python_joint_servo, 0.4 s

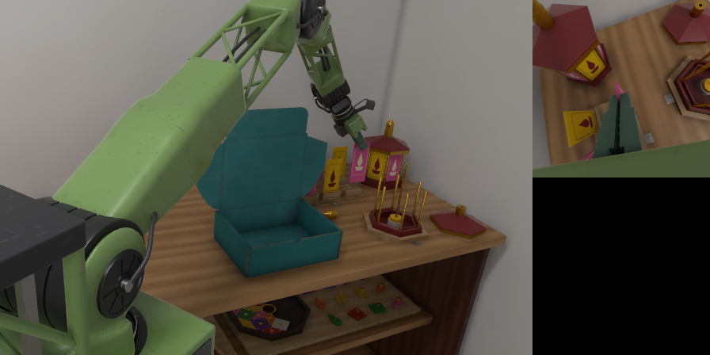R joints -6 63 64 130 -36 -99, 1194 17 162, 46 -40 -79, -62 -78 4, 2. Torso joints 767. Base. Camera -297 -432 681, 82 43 -39, 50 -86 9
arm.servo_j([-0.110, 1.104, 1.120, 2.277, -0.631, -1.728])
arm.gripper.move(0.002)
torso.move(0.767)
base.move(0.000, 0.000, 0.000)

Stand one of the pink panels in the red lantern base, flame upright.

arm.servo_j([-0.079, 1.117, 1.043, 2.312, -0.821, -1.571])
arm.gripper.move(0.000)
